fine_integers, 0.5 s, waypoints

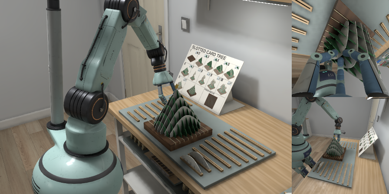R 401 132 142, 0 -36 -93, 0 -93 36, 15, tips 0 -16 147, 13 8 146, -13 8 146. Base. Camera -313 -957 797, 43 79 -43, 86 -50 -5
40133,13244,14170,27712,35,29,1497,0,-1579,14682,1288,804,14612,-1308,829,14636,0,0,0

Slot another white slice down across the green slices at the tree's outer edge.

37473,11948,19811,27974,2158,440,1957,0,-1779,14682,1588,904,14712,-1526,899,14646,-12,-33,4
